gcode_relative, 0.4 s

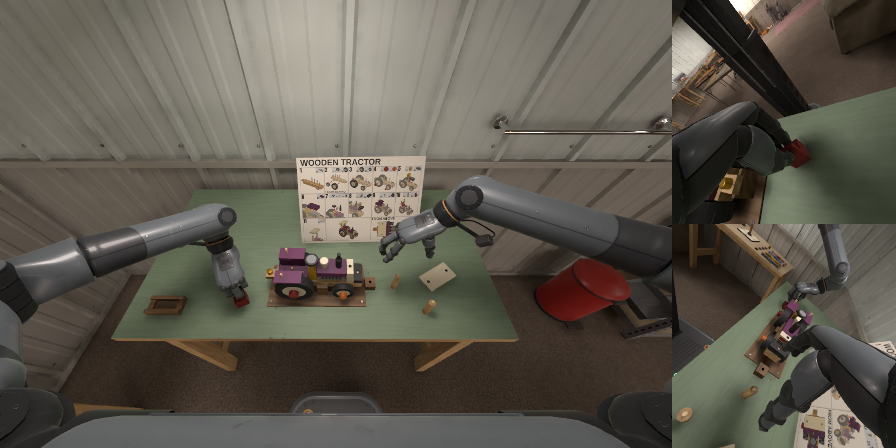R 461 -184 1008, -2 0 -100, -1 100 0, 96, tips 16 -12 122, 29 102 125, 6 106 125, -13 40 67. L 420 292 887, 0 2 -100, 89 46 1, 3, tips 17 -37 123, 24 -56 125, 6 -56 124, -13 -42 57. Base. Head 0 50. Camera 127 0 1529, 64 0 -77, 0 -100 0

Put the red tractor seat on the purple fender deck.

T1 G91 G1 X0.4 Y0.2 Z-35.9 A0.0 B0.0 C0.0 S76.1
T1 M100 (thumb) 0.2 13.1 1.5
T1 M100 (index) -1.6 -14.9 1.7
T1 M100 (middle) 0.0 -15.7 0.1
T2 G91 G1 X0.4 Y-2.1 Z14.7 A0.0 B0.0 C0.7 S0.0
